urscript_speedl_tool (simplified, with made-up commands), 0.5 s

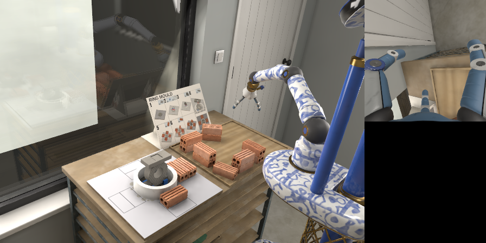R 481 836 1934, 2 86 50, -3 50 -86, 142, tips 0 -54 147, 81 47 141, -81 46 141. Base. Camera 984, 3 46 89, 100 -7 0

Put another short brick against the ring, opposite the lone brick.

speedl(in_tool([0.001, 0.001, 0.001, 0.00, 0.00, 0.00]), a=5)
rq_move(0)
set_thumb([0.000, 0.000, 0.000])
set_index([0.000, 0.000, 0.000])
set_middle([0.000, 0.000, 0.000])
set_base([0.000, 0.049, 0.000])
